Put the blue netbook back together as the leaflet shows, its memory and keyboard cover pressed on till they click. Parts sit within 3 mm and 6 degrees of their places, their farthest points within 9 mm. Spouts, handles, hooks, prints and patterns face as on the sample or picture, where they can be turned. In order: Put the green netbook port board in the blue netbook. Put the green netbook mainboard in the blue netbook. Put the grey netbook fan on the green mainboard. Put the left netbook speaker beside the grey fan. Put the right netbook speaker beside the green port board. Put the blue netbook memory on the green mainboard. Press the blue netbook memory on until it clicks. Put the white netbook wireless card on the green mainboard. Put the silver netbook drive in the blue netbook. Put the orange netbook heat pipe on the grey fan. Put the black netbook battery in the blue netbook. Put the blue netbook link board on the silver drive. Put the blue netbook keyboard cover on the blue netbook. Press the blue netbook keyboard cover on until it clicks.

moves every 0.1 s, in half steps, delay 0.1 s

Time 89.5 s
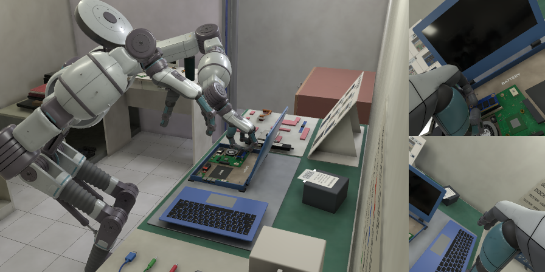C524 R484606516500600499594499466119t521486652i530630654m506630655e369612488 L534676613507600500406506532000t524456633i527427635m509444579e501587733

L500500500497500501500
L499504502493500500500
L500506504487502502500
L501506503
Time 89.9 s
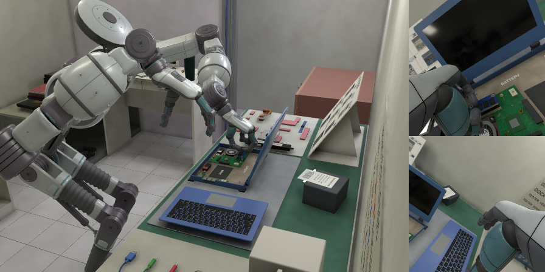C524 R484606515500600499594499466119t521486652i530630654m506630655e369612488 L533677613506600495406507533000t524456633i527427635m509444579e501590736

L500506500
L498510499
L500512500
L500510500
